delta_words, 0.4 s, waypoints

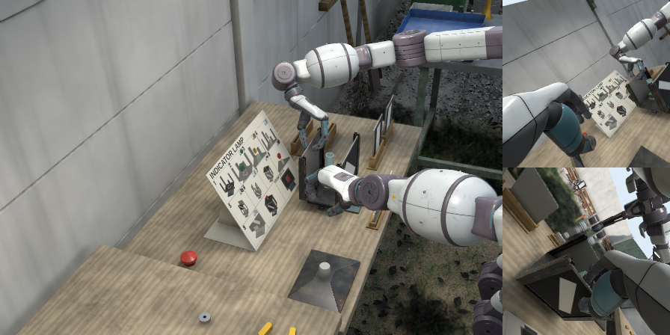R 138 1075 1648, -14 87 -47, 91 -7 -41, 15, tips 21 40 153, 34 76 155, 9 76 155. L 131 938 1166, -27 91 32, 59 42 -69, 37, tips 22 -29 153, 34 -87 155, 9 -87 155. Base. Camera 2029, -4 57 82, 100 6 0

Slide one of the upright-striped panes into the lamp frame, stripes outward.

R right 22 up 57 away 19 tipaway 1 open 3t500498500i500501500m500502500 L right 0 close 1t500500501i500500500m500500500 B500500500
